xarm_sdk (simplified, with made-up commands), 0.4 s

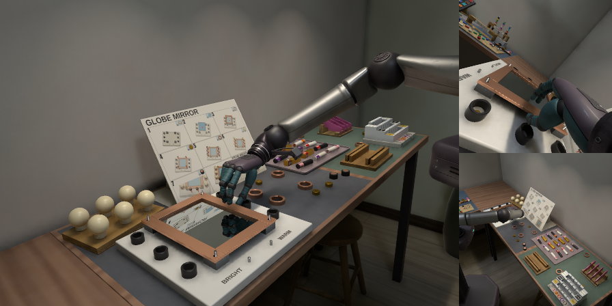R 377 521 62, -29 45 -85, -46 71 53, 31, tips 15 24 124, 23 70 126, 6 70 125, -10 40 66, -21 39 59. Base. Camera -368 701 436, 93 -22 -31, -25 -97 -6
arm.set_servo_cartesian([376.7, 521.0, 62.0, 147.9, -0.1, -147.5])
arm.set_gripper_position(272)
arm.move_thumb(15.0, 24.0, 124.3)
arm.move_index(23.3, 69.7, 125.6)
arm.move_middle(6.2, 69.7, 125.2)
arm.move_ring(-9.7, 40.3, 65.9)
arm.move_little(-21.2, 39.3, 59.3)
base.move(0.0, 0.0, 0.0)

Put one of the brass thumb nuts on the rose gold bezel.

arm.set_servo_cartesian([407.0, 498.9, 91.7, 152.5, 0.0, -150.1])
arm.set_gripper_position(287)
arm.move_thumb(14.8, 23.6, 124.0)
arm.move_index(23.4, 70.6, 125.6)
arm.move_middle(6.1, 70.1, 125.2)
arm.move_ring(-9.8, 40.3, 66.0)
arm.move_little(-21.2, 38.6, 60.0)
base.move(-0.1, -0.2, 0.0)
